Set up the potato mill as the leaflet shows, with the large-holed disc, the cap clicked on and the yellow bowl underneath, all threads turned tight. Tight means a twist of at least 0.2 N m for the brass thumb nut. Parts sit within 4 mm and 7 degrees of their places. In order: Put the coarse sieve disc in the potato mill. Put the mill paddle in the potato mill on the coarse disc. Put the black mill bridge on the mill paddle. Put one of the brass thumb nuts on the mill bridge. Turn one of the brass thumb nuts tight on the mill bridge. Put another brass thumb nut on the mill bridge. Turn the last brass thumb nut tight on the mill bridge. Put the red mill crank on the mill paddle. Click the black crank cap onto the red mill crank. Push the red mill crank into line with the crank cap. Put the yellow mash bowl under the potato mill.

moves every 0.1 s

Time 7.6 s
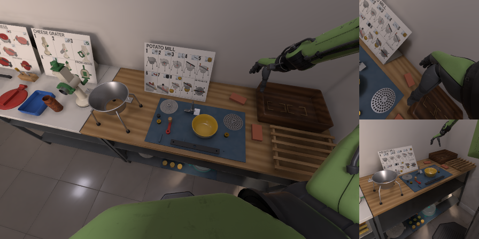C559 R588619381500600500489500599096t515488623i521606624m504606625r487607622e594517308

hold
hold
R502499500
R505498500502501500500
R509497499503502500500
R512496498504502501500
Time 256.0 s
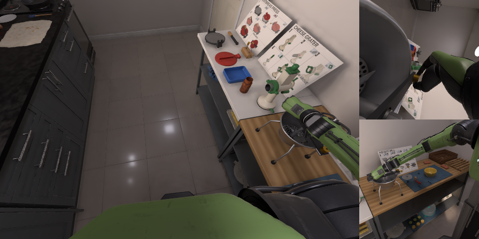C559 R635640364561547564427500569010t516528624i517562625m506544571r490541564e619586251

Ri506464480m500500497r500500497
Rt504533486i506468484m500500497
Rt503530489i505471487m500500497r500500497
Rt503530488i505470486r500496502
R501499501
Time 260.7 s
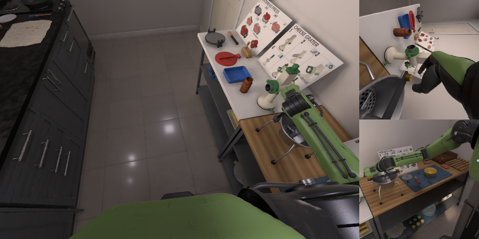C559 R631632361577562511488497599022t515521624i515572625m507544574r490540566e610599260

R489495478504512509500
R489496477505514510500
R489497478506515510500
R490499479506515509500
R490501479506515509500
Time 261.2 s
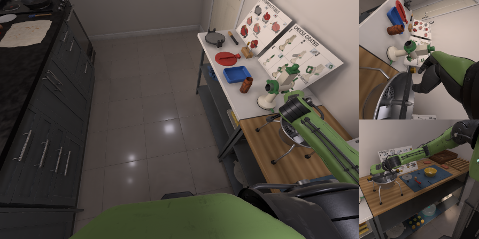C559 R625631349567574500515487598022t515521624i515572625m507544574r490540566e614594256

R489502477506515509500
R489503476506515509500
R489504474506515508500
R489505474506516508500
R489506474506516508500
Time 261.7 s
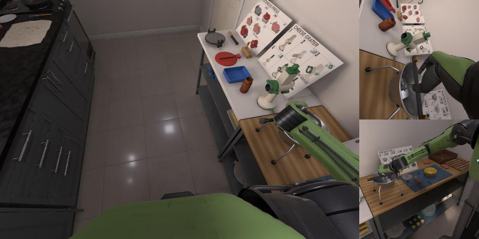C559 R619633336554584493543480588022t515521624i515572625m507544574r490540566e616592252

R489507474507516508500
R490507473507516507500
R490507473507516507500
R490508473507515507500
R491510473507515506500
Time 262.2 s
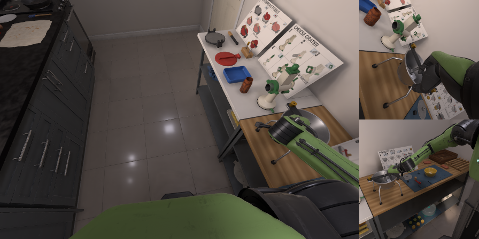C559 R613637322540591492568476569022t515521624i515572625m507544574r490540566e617590246

R492510473507516506500
R493510475508516506500
R494511477508516506500
R494513476508515506500
R494515475507515506500
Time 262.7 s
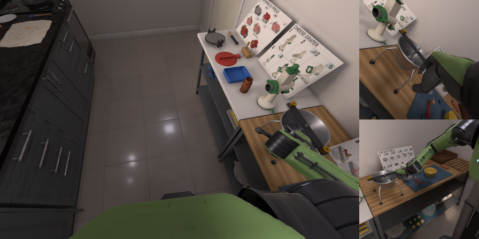C559 R610643309528596496587477544022t515521624i515572625m507544574r490540566e617590240

R495516475506513506500
R495516477505511505500
R496513481504509504500
R496511486503508503500
R497507492
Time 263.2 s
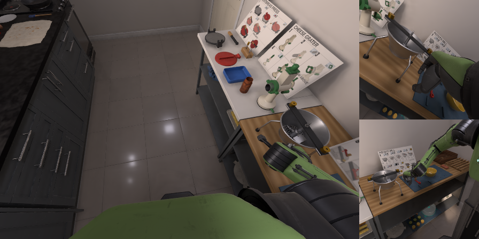C559 R608650300520598499594481527022t515521624i515572625m507544574r490540566e615591233

hold
R500500500500500500500
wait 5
R499499500
hold
hold
hold
B500500495
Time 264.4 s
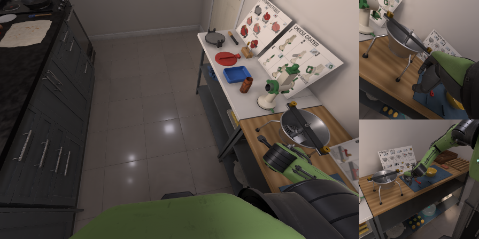C559 R608650299520598499595481526022t515521624i515572625m507544574r490540566e615591233

B500500481
R500500499 B500500463
R501500498 B500500451
B500500451
B500500463
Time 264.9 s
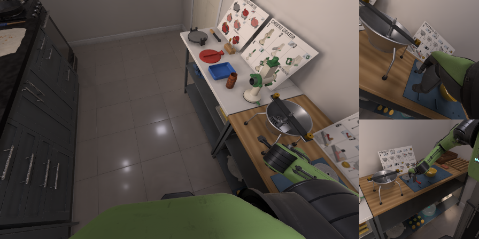C559 R608650299520598499595481526022t515521624i515572625m507544574r490540566e615591233

B500500482
R499500502
hold
hold
hold
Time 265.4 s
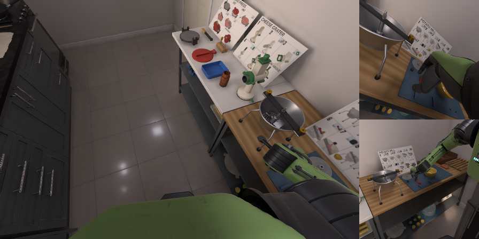C559 R608650299520598499595481526022t515521624i515572625m507544574r490540566e615591232

hold
R500500499498499500500t500497500i500503500
R501501498496497499500
R502502497494495498500t500498500
R503502495492494498500
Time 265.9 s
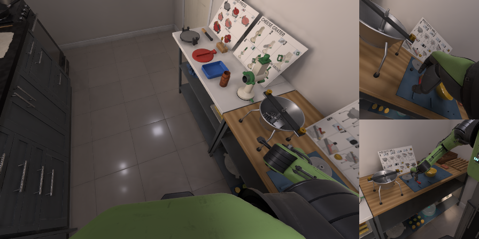C559 R608651298521598495593481531026t515518624i515575625m507544574r490540566e615591233

R504503494490492497500
R504504493488491497500
R504504492486490497500
R504504492485489497500
R505504492485489497500
